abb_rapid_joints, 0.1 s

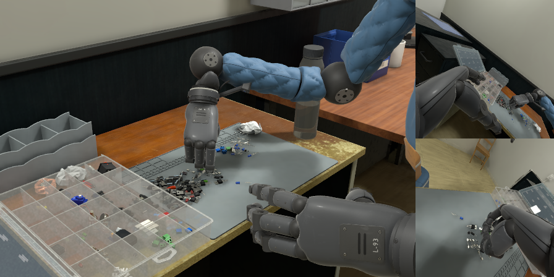R joints 14 23 11 92 53 -94 -70, 447 -356 777, -1 -7 -100, 42 91 -6, 0, tips 17 41 107, 24 50 108, 6 45 65, -13 42 58. L joints 15 27 -17 113 78 -52 34, 455 67 966, -20 -92 -33, -98 21 1, 96, tips 17 13 122, 29 -106 123, 6 -107 125, -18 -107 121. Torso joints 369. Camera 705 476 1266, -27 -86 -43, -95 30 1
T_ROB_R: MoveAbsJ [14.3,23.3,11.0,91.6,53.2,-93.6,-70.1], vmax, fine, tool0;
T_ROB_R: g_MoveTo 0.0;
T_ROB_R: Set_thumb [17.2,41.5,107.0];
T_ROB_R: Set_index [24.2,50.0,108.4];
T_ROB_R: Set_middle [5.6,44.8,65.0];
T_ROB_R: Set_ring [-13.5,41.9,57.5];
T_ROB_L: MoveAbsJ [14.5,27.2,-17.4,113.3,77.6,-51.8,34.0], vmax, fine, tool0;
T_ROB_L: g_MoveTo 96.0;
T_ROB_L: Set_thumb [16.9,12.6,122.0];
T_ROB_L: Set_index [29.1,-105.9,123.5];
T_ROB_L: Set_middle [5.6,-106.9,124.6];
T_ROB_L: Set_ring [-18.0,-107.0,121.0];
Set_torso [369.1];

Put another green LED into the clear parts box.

T_ROB_R: MoveAbsJ [13.8,22.8,11.5,95.2,52.1,-92.6,-68.1], vmax, fine, tool0;
T_ROB_R: Set_thumb [18.0,44.0,105.1];
T_ROB_R: Set_index [24.4,48.2,106.4];
T_ROB_R: Set_middle [5.6,44.8,64.9];
T_ROB_R: Set_ring [-13.3,42.0,57.4];
